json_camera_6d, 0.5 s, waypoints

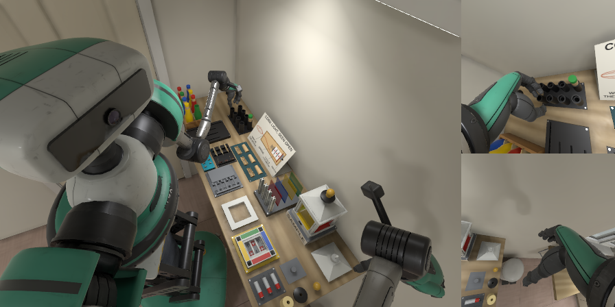R 323 237 465, -1 62 78, 100 3 -1, 96, tips 15 -12 123, 21 106 124, 4 106 125, -13 107 122, -28 104 102. L 14 -255 1155, -2 64 77, -60 61 -52, 27, tips 15 -26 124, 24 -68 125, 7 -68 126, -10 -40 66, -22 -39 59. Base. Camera 894, 1 -62 -78
{"right": {"position": [0.323, 0.237, 0.465], "rotation": [0.032, -0.780, 0.625, 0.999, 0.029, -0.014], "gripper": 0.096, "thumb": [0.015, -0.012, 0.123], "index": [0.021, 0.106, 0.124], "middle": [0.004, 0.106, 0.125], "ring": [-0.013, 0.107, 0.122], "little": [-0.028, 0.104, 0.102]}, "left": {"position": [0.014, -0.255, 1.155], "rotation": [0.801, 0.474, -0.367, -0.599, 0.609, -0.520], "gripper": 0.027, "thumb": [0.015, -0.026, 0.124], "index": [0.024, -0.068, 0.125], "middle": [0.007, -0.068, 0.126], "ring": [-0.010, -0.040, 0.066], "little": [-0.022, -0.039, 0.059]}, "base": [0.000, 0.000, 0.000]}

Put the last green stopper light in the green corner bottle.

{"right": {"position": [0.323, 0.237, 0.465], "rotation": [0.032, -0.781, 0.624, 0.999, 0.029, -0.014], "gripper": 0.096, "thumb": [0.015, -0.012, 0.123], "index": [0.021, 0.106, 0.124], "middle": [0.004, 0.106, 0.125], "ring": [-0.013, 0.107, 0.122], "little": [-0.028, 0.104, 0.102]}, "left": {"position": [0.101, -0.213, 1.149], "rotation": [0.799, 0.471, -0.375, -0.602, 0.615, -0.510], "gripper": 0.027, "thumb": [0.015, -0.025, 0.124], "index": [0.024, -0.067, 0.125], "middle": [0.007, -0.068, 0.126], "ring": [-0.010, -0.040, 0.066], "little": [-0.021, -0.039, 0.059]}, "base": [0.000, 0.000, 0.000]}
